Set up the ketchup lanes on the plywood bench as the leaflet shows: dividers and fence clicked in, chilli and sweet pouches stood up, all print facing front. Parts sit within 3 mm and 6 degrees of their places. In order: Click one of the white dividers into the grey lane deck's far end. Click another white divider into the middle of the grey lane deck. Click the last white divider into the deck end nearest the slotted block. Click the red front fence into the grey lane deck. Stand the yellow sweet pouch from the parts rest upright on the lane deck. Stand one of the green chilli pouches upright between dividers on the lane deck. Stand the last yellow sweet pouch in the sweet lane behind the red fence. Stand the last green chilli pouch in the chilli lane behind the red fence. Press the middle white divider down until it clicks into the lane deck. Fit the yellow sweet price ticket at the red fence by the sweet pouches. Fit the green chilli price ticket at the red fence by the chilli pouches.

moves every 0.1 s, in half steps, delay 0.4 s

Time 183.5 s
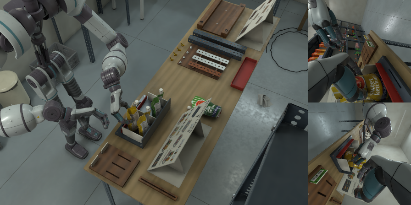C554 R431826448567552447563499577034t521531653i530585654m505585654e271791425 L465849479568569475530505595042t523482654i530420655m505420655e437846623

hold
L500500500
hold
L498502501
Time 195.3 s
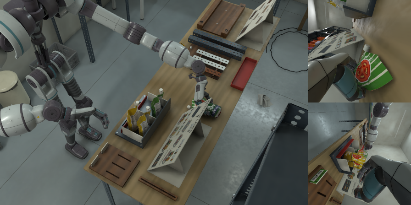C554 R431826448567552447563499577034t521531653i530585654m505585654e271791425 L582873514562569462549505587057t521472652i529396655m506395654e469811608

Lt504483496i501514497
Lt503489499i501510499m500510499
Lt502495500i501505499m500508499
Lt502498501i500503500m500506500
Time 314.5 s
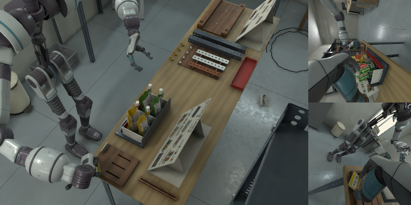C554 R424870415532594514468496595024t521528653i522591655m509554586e318803421 L485824560568557454556499583090t521497653i530387654m506387654e431793712

R531508514502518499500t495506499i500498500
R530510513503518498500t497505499e502506503
R525506507503518498500
R521506504502516499500
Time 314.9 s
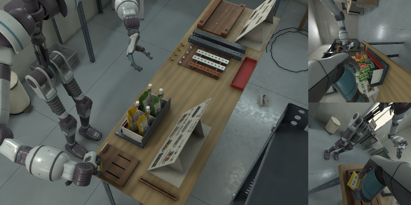C554 R427870417532594510479496598025t525527653i522590655m509554586e317804422 L484824560568557454557499582090t521497653i530387654m506387654e431793712

R518506503502514499500
R513506502502510499500
R508506502502506499500t501501501i500498500
hold
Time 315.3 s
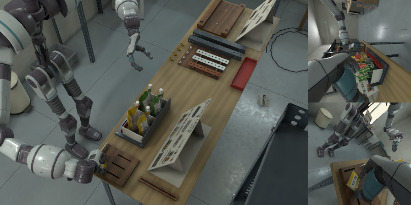C554 R433870419534594506492496600019t520532652i522589655m509554586e317804422 L485824560568557454556499583090t521497653i530387654m506387654e430793712

hold
Rt501500500
Ri500499499
Rt501499500i500500499m500500501
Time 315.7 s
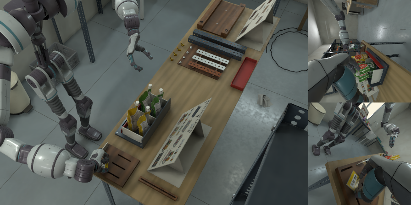C554 R436870419535594504500496600018t520532652i522588655m509554586e317805423 L485824560568557454556499583090t521497653i530387654m506387654e430793712

Rm500500502
R500504500t501500500i500498500
R491496501503498501500t502504500i501494500
R484490500503496501500t502508499i501490499m500500497
R475494501503494501500t502509498m500500496
R473500502503494501500t501506499i501494499
R480504502503494501500t501503499i500498499m500500496
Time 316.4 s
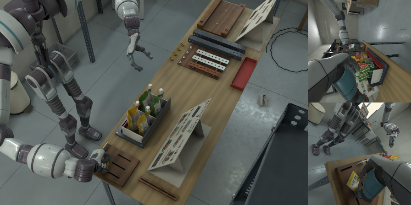C554 R436870419535594504500496600018t520532652i522589654m509554587e317805423 L485824560568557454556499583090t521497653i530387654m506387654e430793712

Rm500501497
hold
hold
hold
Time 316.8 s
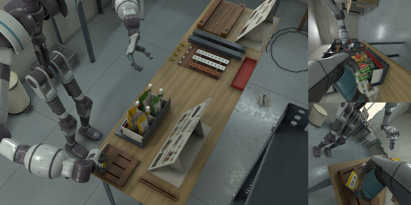C554 R431869420534594506497494600018t521532653i522587655m509554584e314804422 L485824560568557454556499583090t521497653i530387654m506387654e431793712

Rm500500501
R501500502500502500500t500502500
R512500500500504500500i500498500
R520500498500506500500t500501500m500500502
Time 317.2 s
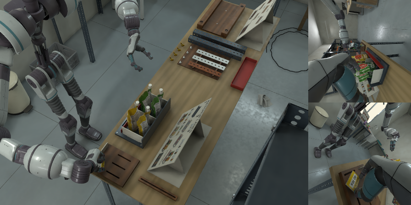C554 R430869420534594508495494600019t521532653i522588654m509555581e313804422 L485824560568557454556499583090t521497653i530387654m506387654e430793712

R526500497500508500500i500499500
R528500496500510500500t500502500i500498500
R531500494500512500500t500499501i500501501m500499510
R522500494t500502501i500497501
R511500498500504500500i501496500
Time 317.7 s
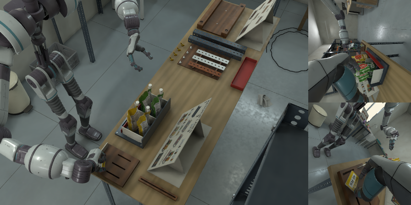C554 R433869420534594507498494600017t522533653i522586654m509555582e315805422 L485824560568557454556499583090t521497653i530387654m506387654e430793712

Ri501494500
Rt500504499i501496499m500500499
Rt500501500i499500500m500501500
R491494501t500504500i500498500 L500500500
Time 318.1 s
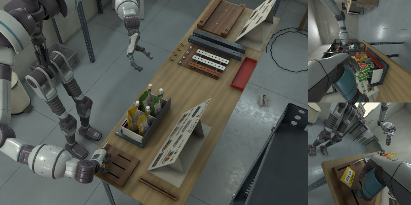C554 R438869419534594505504493600016t522534653i522586655m509554588e319806423 L485824560568557454556499583090t521497653i530387654m506387654e430793712

R479488503498498501500t500504500i500497500m500500501
R461486504497494499500i501496500
R446494506497492499500i500496500
R434500506496494500500t500502499i500498499m500500499
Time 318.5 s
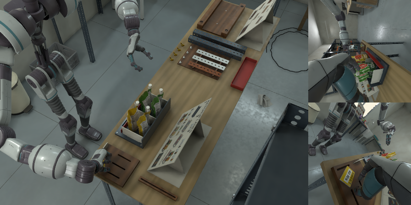C554 R438869419534594505505493600010t522537653i523581654m509554592e318806423 L485824560568557454556499583090t521497653i530387654m506387654e430793712

R435502507496494500500t500499500i500501500m500500499
R446506506497494499500i500501500
R461516504498494501500t500505499i501494499m500500499
R478516501t501512497i502487497m500499496
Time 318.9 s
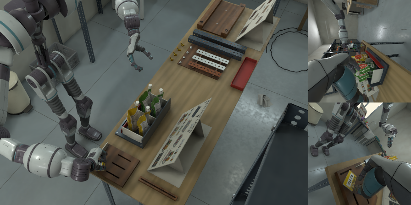C554 R433867419535594504502495600005t522540653i524578655m509554593e311804422 L485824560568557454556499583090t521497653i530387654m506387654e431793712

Rt501517495i502484495
Rt499495501i499506501m500500499
R500500500i499509503m500500503
Rt499491503i499507503
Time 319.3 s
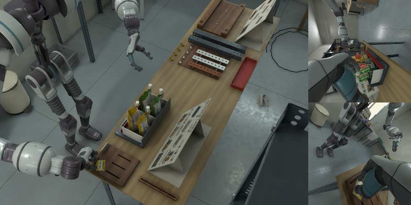C554 R420868420535594502498498600004t522541653i524576654m509554592e301801421 L485824560568557454557499582090t521497653i530387654m506387654e430793712

Rt500497501m500501503
R500502500m500501501
hold
R500504500
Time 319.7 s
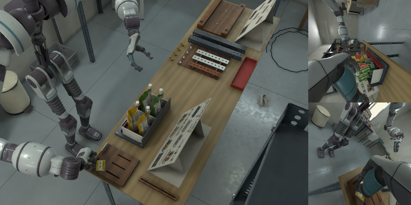C554 R419870421534594503498498600000t522544652i524573654m509554590e300801421 L485824560568557454556499583090t521497653i530387654m506387654e430793712

hold
hold
R500502500
hold
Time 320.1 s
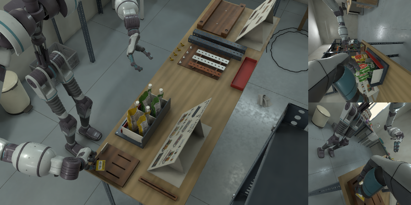C554 R419870421534594503498498600003t521542653i524575655m509555593e300801421 L485824560568557454556499583090t521497653i530387654m506387654e430793712

R500500500
hold
Rt500499500
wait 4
R502500499504498500500
R504500500509496499500
R511500498
R513502499503500501500
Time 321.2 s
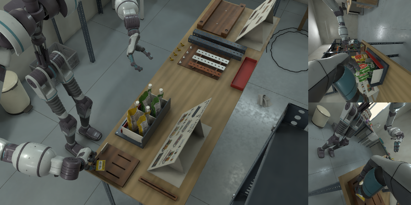C554 R419870421534594503498498600003t521541653i524575655m509555593e300801421 L485824560568557454556499583090t521497653i530387654m506387654e430793712

R517502502500508500500t500501500
R519502505500518500500
R525502507500524500500
R529502506500528500500
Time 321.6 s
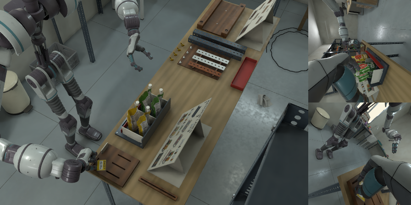C554 R420870420534594507496494600003t521541653i524575655m509555593e302802422 L485824560568557454556499583090t521497653i530387654m506387654e430793712

R534502503502530499500
R536502502501530497500t500499501
R535502501499530498500
R535502501499530498500
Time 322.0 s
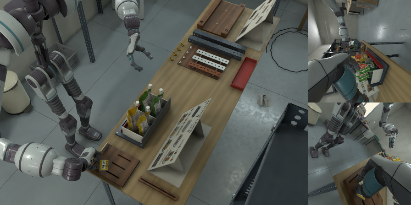C554 R424870421534594503508494599002t521542653i524575655m509555593e303803422 L485824560568557454556499583090t521497653i530387654m506387654e430793712

R531502498500528500500
R529502497502524499500t500499500
R526504497501520497500
R520504495501516497500
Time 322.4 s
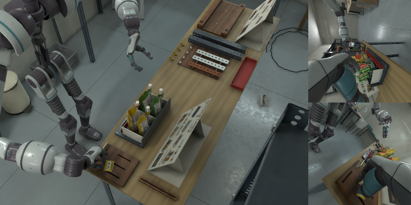C554 R430870421534594496527494596002t521542653i524575655m509555593e302804423 L485824560568557454556499583090t521497653i530387654m506387654e430793712

R519502494499510498500
R520502491e517500497
R521502488
R518502487
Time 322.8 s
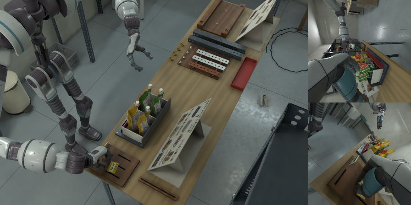C554 R436870421533594491543494590003t521541654i524575655m509555593e303805423 L485824560568557454556499583090t521497653i530387654m506387654e430793712

R513502490
R507502496
hold
R502502499
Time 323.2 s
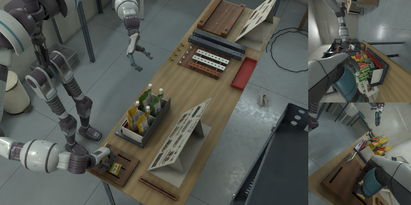C554 R441870419533594489547494588003t521542653i524575655m509555593e305806423 L485824560568557454556499583090t521497653i530387654m506387654e430793712

hold
hold
hold
R512502493t499499500
R526502485500502500500
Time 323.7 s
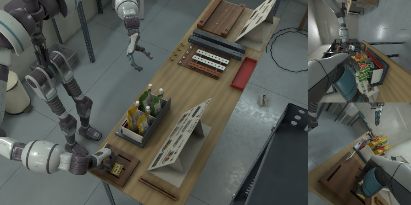C554 R442870418533594489547494588003t521541653i524575655m509555593e307806423 L485824560568557454556499583090t521497653i530387654m506387654e431793712

R536502482
R537502481
R536502482500502500500
R536502482
R532500484500502500500t501499500
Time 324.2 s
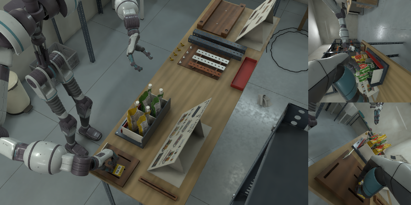C554 R444870417533594489547494588003t521541653i524575655m509555593e310807424 L485824560568557454556499583090t521497653i530387654m506387654e431793712

R529500486
R521502488
R516502491
R509502495500502500500
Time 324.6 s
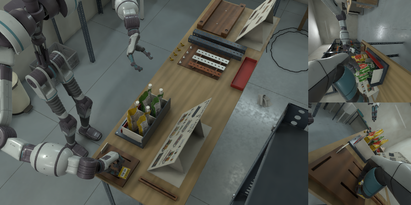C554 R452870413533594488548494587003t521541653i524575655m509555593e318809425 L485824560568557454556499583090t521497653i530387654m506387654e431793712

R505502497
hold
hold
hold
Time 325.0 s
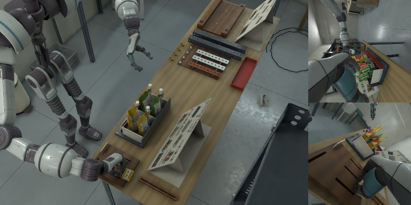C554 R457870410533594488549494587003t521541653i524575655m509555593e324809425 L485824560568557454556499583090t521497653i530387654m506387654e431793712

R502502499500506500500
R504500500500512500500
R504500500500514500500
R503500501499512498500t501500500
R502500499499508498500
hold
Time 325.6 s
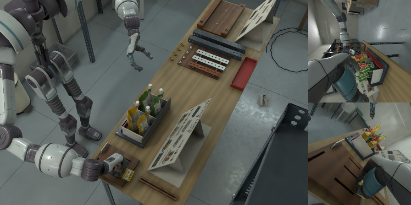C554 R457870410532594488551494586003t521541653i524575655m509555593e324809425 L485824560568557454556499583090t521497653i530387654m506387654e431793712

Rt500501500
hold
hold
R498484501t499496500i499504500e496488493
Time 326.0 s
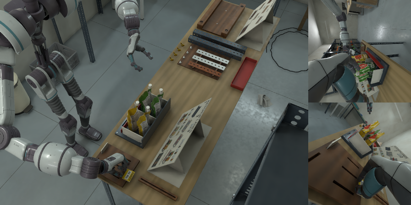C554 R458870410532594485557494582003t521541653i524575655m509555593e322809425 L485824560568557454556499583090t521497653i530387654m506387654e431793712

R498468501501500502500t500493500i499507500e497480490
R510464497504496507500t500490500i499510500
R523476492508492514500t500489500i499511500
R531492489508490518500t500488500i499511499
R534498487509488520500t500488500i499511499
R531502487509488520500t500488500i499511500
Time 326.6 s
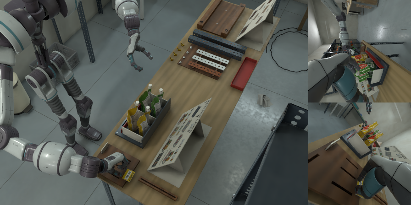C554 R458866410531594484558494581007t521538653i523578655m509555593e321807424 L485824560568557454556499583090t521497653i530387654m506387654e431793712

R530502488509488520500t500488500i499512500
R528504489507490521500t500489500i499511500
R529504490506490519500t500492500i500508500
R527504491505490518500
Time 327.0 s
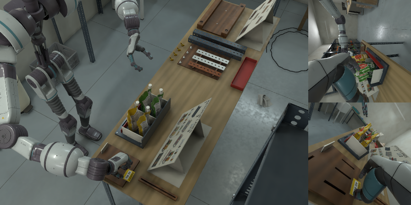C554 R461864408524597490554495584025t521527653i522589655m509555593e335805425 L485824560568557454556499583090t521497653i530387654m506387654e430793712

R524502493504492516500
R514500497
R506500499500498504500
hold
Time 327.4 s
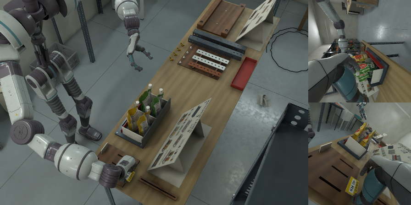C554 R467864406511599498547496588046t521513653i521604654m509555593e355801428 L485824560568557454556499583090t521497653i530387654m506387654e430793712

hold
hold
hold
hold
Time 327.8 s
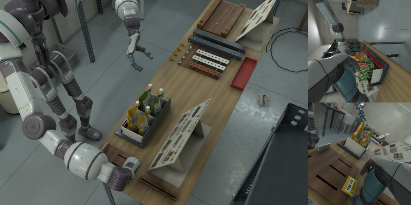C554 R470865405502600502543497590050t521510653i522606655m509555593e367797432 L485824560568557454556499583090t521497653i530387654m506387654e430793712

hold
Rt500503500i500498500
R499504498t500504500
R499510498t500510500i500493500m500500498
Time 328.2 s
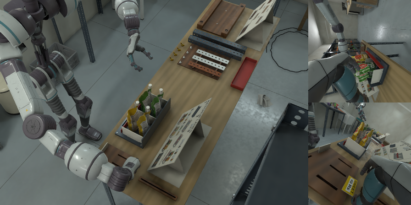C554 R470865405502600502543498590050t521510653i522606655m509555593e367796432 L485824560568557454556499583090t521497653i530387654m506387654e430793712

R500514500t500501500i500499500m499500500
R500512500m500500501
R499512498498500501500i500502500
R499512498
R500512500
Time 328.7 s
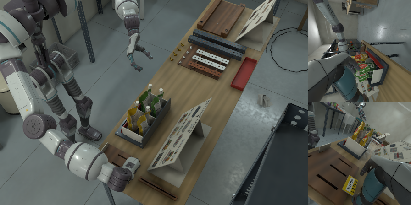C554 R470865405502600502543498590044t521514653i522603655m509555592e368797432 L485824560568557454556499583090t521497653i530387654m506387654e430793712

R500512500500498500500
R500512500
R500512500
R500512500
